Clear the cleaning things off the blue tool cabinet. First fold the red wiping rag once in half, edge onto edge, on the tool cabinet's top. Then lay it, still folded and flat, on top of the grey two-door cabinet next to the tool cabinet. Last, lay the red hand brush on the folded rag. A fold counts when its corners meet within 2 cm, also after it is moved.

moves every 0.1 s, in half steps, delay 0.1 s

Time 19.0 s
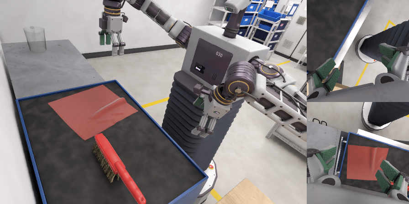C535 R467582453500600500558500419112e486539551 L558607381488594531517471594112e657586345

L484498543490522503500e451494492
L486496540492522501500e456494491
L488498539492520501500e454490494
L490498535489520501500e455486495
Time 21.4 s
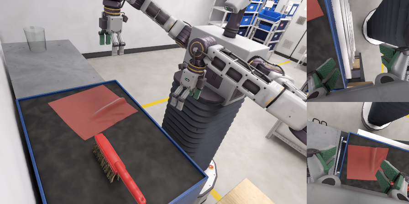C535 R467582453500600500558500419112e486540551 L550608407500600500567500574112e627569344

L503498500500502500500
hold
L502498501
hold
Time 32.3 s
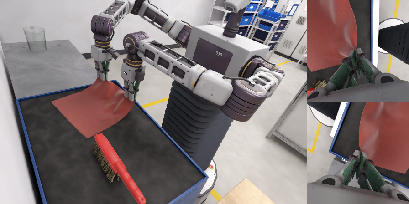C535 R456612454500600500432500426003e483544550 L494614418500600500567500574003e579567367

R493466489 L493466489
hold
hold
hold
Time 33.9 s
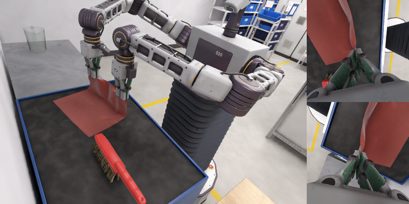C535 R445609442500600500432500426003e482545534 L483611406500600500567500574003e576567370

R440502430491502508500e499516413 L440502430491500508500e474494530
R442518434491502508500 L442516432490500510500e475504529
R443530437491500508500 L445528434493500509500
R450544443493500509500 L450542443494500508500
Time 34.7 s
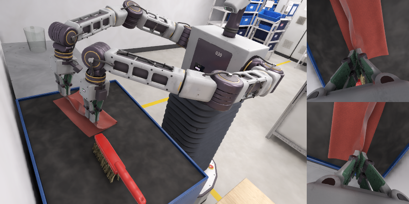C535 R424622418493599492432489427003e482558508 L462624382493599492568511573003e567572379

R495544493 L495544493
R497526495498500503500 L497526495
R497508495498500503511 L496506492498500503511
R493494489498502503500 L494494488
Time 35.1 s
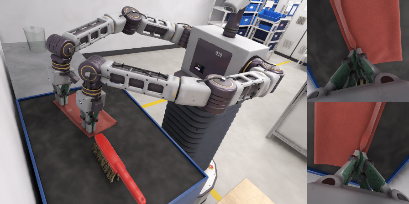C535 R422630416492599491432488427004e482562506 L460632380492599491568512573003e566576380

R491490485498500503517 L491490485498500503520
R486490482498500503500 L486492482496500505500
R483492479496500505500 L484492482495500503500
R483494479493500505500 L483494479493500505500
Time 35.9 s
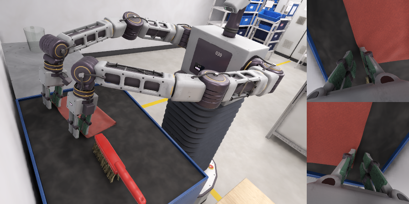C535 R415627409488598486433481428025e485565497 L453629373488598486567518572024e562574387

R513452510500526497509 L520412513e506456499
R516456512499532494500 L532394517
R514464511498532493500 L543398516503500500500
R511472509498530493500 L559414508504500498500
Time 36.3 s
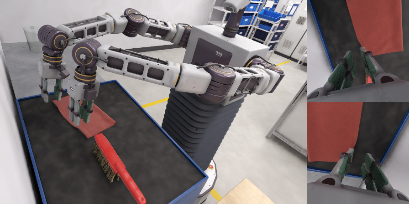C535 R416619410488599488420483442034e485560498 L457611375487598486567519572024e566564382

R509474507499528494506 L573434501
R512476507501528493500 L585450495504500495500e556480442
R514474508502530494500 L595460493504500495500e562484440
R514472511501530496500 L603468492504500495500e568492439
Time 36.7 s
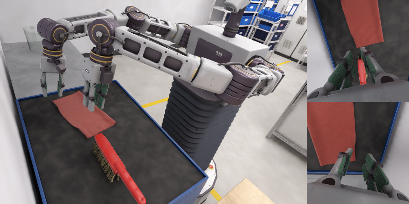C535 R418614411491599489409487460040e486558498 L471598376489599488567517572024e579559369

R516472515499532494500 L610472492504500495500e577502438
R518478516499532494506 L614478490505500494500e577504444
R521480519499532494500 L614480488505500494500e581504449
R522486520501532496500 L614486488505500494500e581506455
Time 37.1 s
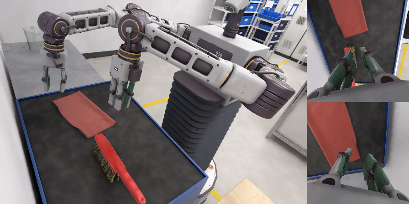C535 R420609414492599492402491482046e486554501 L493593374491599490568514572024e597558356

R524492521501534496500 L615486486e586508458
R525496520501534496506 L614488488504500495500e587510464
R524502521501532493500e500490510 L615488486507500495500e588512472
R524504521501532493500e499492507 L614490488505500494500
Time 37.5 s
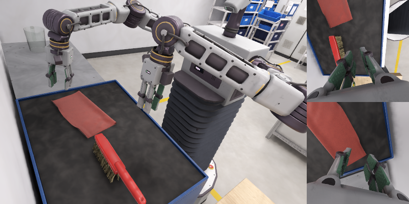C535 R425609418494600494400494506052e485551507 L517591371492599492568511573024e617560348

R522506520501534496500 L614490488505500494500
R522508517501534496504 L614490488
R521512519501532496500 L615492486504500495500
R518516516501532496500 L615492486505500494500
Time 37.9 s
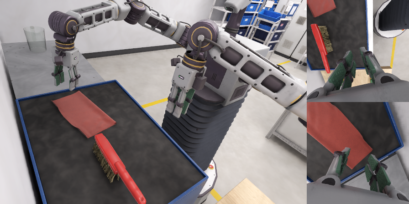C535 R429611421496600496405497530056e484548511 L540589368494600495568508573024e638563344

R513520513502532497500 L614492488505500494500
R508522509504534495500 L610490487504500495500
R506524505504534495500 L603490489504498495500
R502520504502526497500 L580492492504500495500
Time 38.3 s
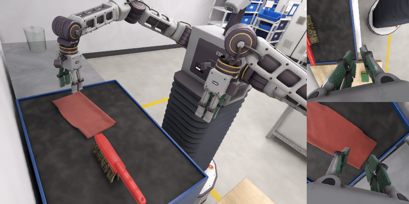C535 R431615423498600499414499552056e484550511 L563587365497600497568504573024e658567346

R500510503500514500500 L542496498
hold
hold
hold
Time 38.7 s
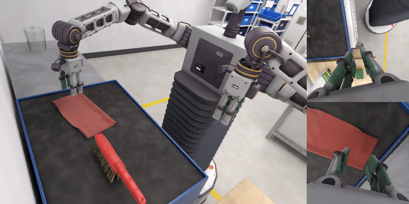C535 R431618423499600499420499560056e484550510 L571587364498600499568502573024e662568347

R502496504
hold
L502496504
L501496506
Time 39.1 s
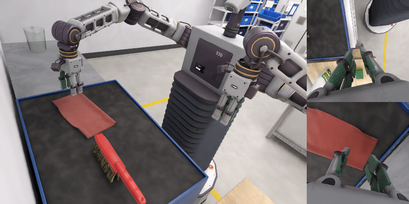C535 R431618423498600499419499559056e484550511 L571587364499600499568502573024e662568347

hold
hold
hold
R502504504501512498500 L524496501501500498500
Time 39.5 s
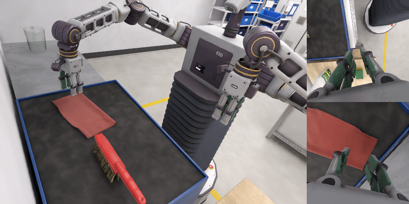C535 R431618423498600499420499559056e484550511 L571587365499600499568502573024e662568347

R502510504502524497500 L541494499502500497500
R503508502501520498500 L536494500
L514496501
hold
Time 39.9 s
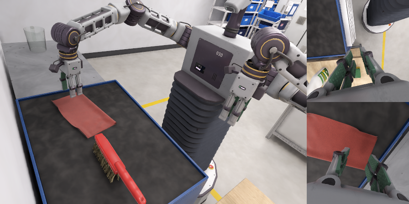C535 R432619423500600500427499568056e484551509 L577586364500600500568500573024e667569348

hold
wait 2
R502496504
R501496506
hold
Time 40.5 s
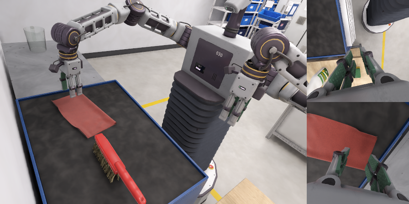C535 R431619423500600500427499568056e484551510 L576586364500600500568500573024e667569348

hold
hold
R499518502
R497538500
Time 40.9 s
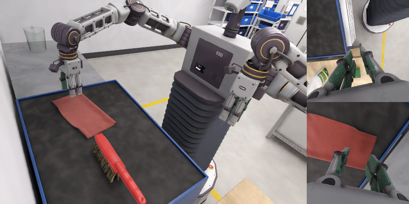C535 R431620423499600500427500568056e483551509 L576586364500600500568500573024e667569348

R497552500
R496548499498498499500
R496538502
R498524503
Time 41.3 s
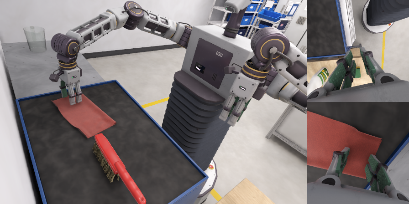C535 R430631423501600500426500568056e482557508 L576586364500600500568500573024e667569348

R500510503
hold
hold
hold
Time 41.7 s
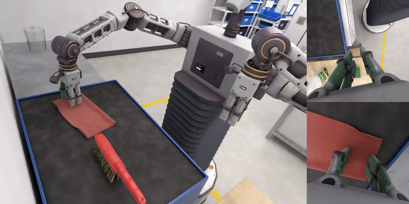C535 R430631422500600500426500568056e482557507 L577586364500600500568500573024e667569348

R506506499500500500490
R511502493500500500490
R516502490498500499490
R516502490498500499490
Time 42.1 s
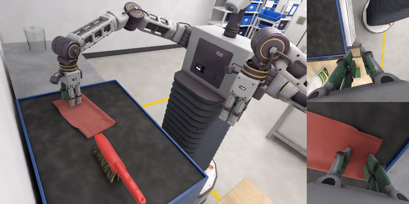C535 R431631421499600500426499568046e483557507 L576586364500600500568500573024e667569348

R516502492498500499490
R516504492500500500490
R516504492500500500490e505502484
R515506491498500499490e506500482
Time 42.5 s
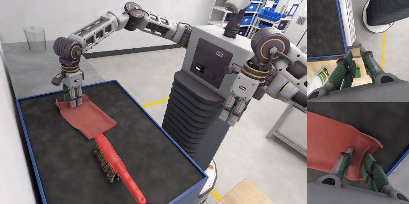C535 R434631419499600500426499568036e483556505 L577586364500600500568500573024e667569348

R511506496498500499490e503504487
R504506501500500497490e501510488
R502506504501500498490e500512490
R502506504500500500490
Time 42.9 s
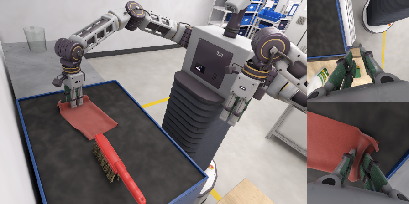C535 R435631418500600500427499568018e484555504 L577586364500600500568500573024e667569348

R503506502498500499491
R503504502498500499493
R502504504498500499495
hold
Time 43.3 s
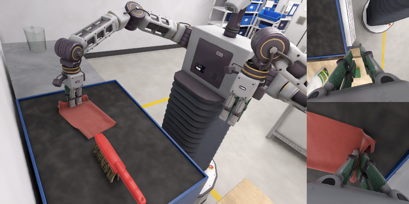C535 R435631418500600500426500568008e484555505 L576586364500600500568500573024e667569348

hold
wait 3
R500482513
R497458520
R491438528500500500500
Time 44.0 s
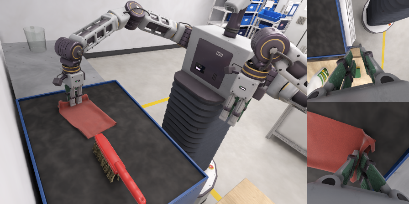C535 R434628419500600500426500568008e484553507 L576586364500600500568500573024e667569348

R492434529
R493442528
R497456520
R499476512
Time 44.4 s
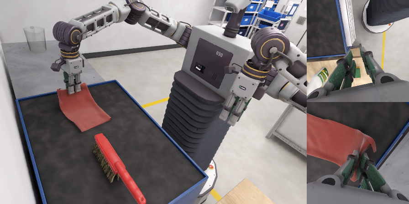C535 R433616424500600500426500568008e484549511 L577586364500600500568500573024e667569348

hold
hold
hold
hold
R501478528500502500500
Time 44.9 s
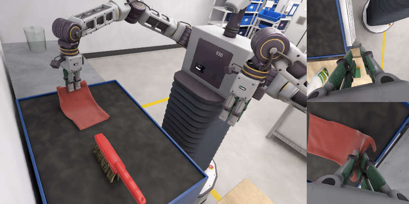C535 R433616424500600500426500568008e484548511 L576586364500600500568500573024e667569348

R499458553500506500500
R498440574500508500500
R500434584500506500500
R498432590500506500500e506468571
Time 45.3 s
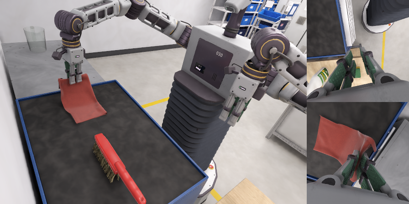C535 R432607435499600500429500570008e483542525 L576586364500600500568500573024e667569348

R498434590501506498500e504482572
R497440594501508498500e499500576
R495448598501508498500e502504575
R491466602501508498500e508502575
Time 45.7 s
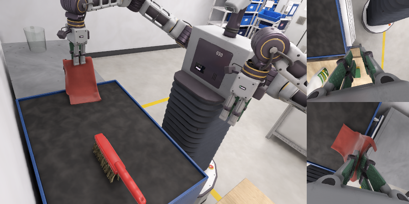C535 R432595454499600499432500574008e484540543 L576586364500600500568500573024e667569348

R489486605501506498500
R484514602501506498500
R482538595501506498500e499540566
R475556587501506498500e497550559
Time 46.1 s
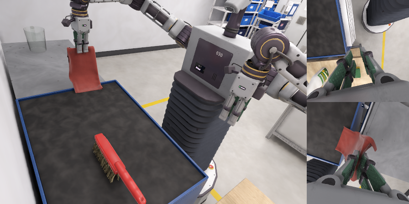C535 R429594474500600499436500577008e486544560 L576586364500600500568500573024e667569348

R471562582502508501500
R467564578502508501500
R465564574500506500500e500544536
R460564573500504500500e498548529
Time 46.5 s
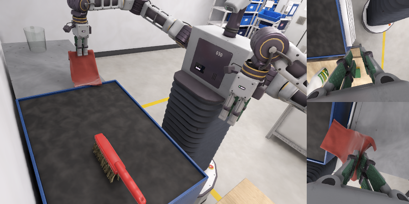C535 R422608491500600500440500580008e486554570 L576586364500600500568500573024e667569348

R457564571
R453564570502502501500
R453564567
R453564567
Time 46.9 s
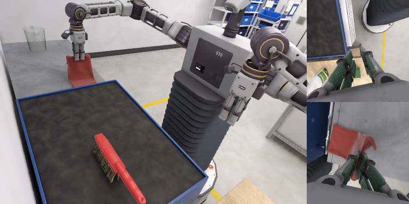C535 R412622505501600500442500581008e486561574 L576586365500600500568500573024e667569348

R453564567499500502500
R453564567
R455562567
R459558559
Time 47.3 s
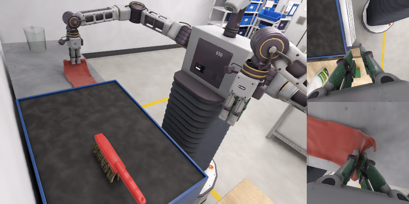C535 R402636519501600500442501581008e485567575 L576586365500600500568500573024e667569348

R465550551
R476536537
R486522525
R494508511
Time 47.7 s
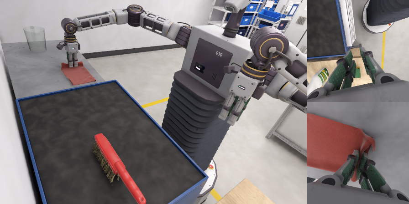C535 R395646529500600500442501581008e484570573 L576586365500600500568500573024e667569348

hold
hold
hold
R497502510500500500510
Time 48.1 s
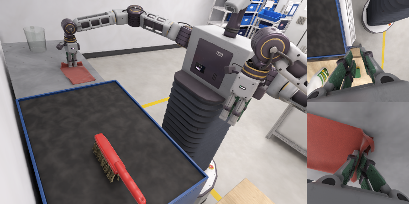C535 R394646529500600500442500581008e484570573 L576586364500600500568500573024e667569348

R492502517500500500528
R488500521
R488502521501500498535
R488504521
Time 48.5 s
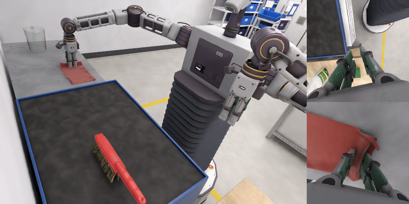C535 R392646533500600500442500581039e483570572 L576586364500600500568500573024e667569348

R490504520500500500520
R492504519
R493502515
R497488510
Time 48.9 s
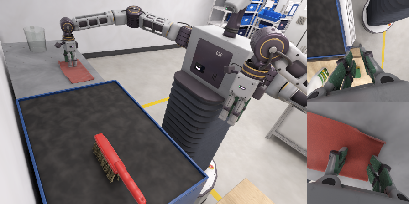C535 R390647536500600500442500581066e483571571 L576586364500600500568500573024e667569348

R500468503
R509440492
R514424485
R513442487
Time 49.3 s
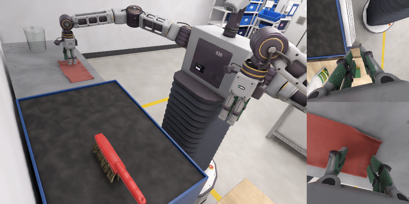C535 R390639536500600500442500581066e484568573 L576586365500600500568500573024e667569348

hold
hold
hold
hold
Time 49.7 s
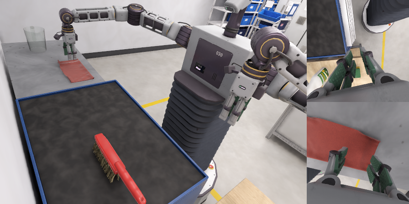C535 R390635535500600500442500581066e484568573 L576586364500600500568500573024e667569348

hold
R506494499
R505494497
hold
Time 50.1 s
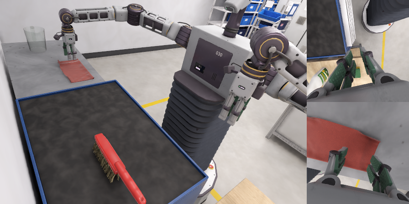C535 R391634535500600500442500581066e484568573 L576586365500600500568500573024e667569348

R503496500
hold
hold
R513468480497490500500
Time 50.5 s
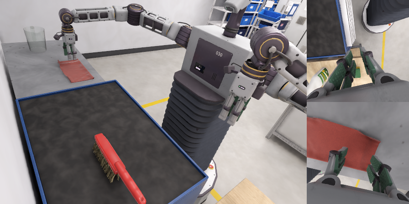C535 R391634535500600500442500581066e484568573 L576586365500600500568500573024e667569348

R524438460496482499500
R533418442493478499500
R539420434493478499500
R543430422493476499500
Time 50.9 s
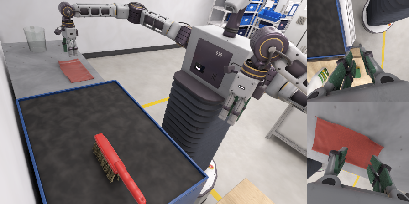C535 R396621524500600495431504572066e485564574 L576586365500600500568500573024e667569348

R547442415494476498500
R550454410494478498500
R553462407493478499497e493478477 L503498500
R552468404492476501500
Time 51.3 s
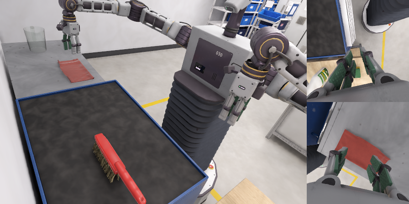C535 R406611506502600492420507559066e485561572 L576586364500600500568500573024e667569348

R552472404492476501494
R555478404493478499500
R554480405493478499500
R552482404492478501500
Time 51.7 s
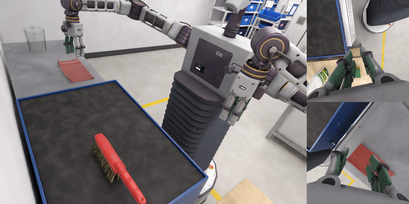C535 R417607486503599487411509544060e483558567 L576586364500600500568500573024e667570348

R552484404490478503500e488486460
R555486404492478504500e487484455
R555484404493476502500e488486450
R555488404492476501500e488490447
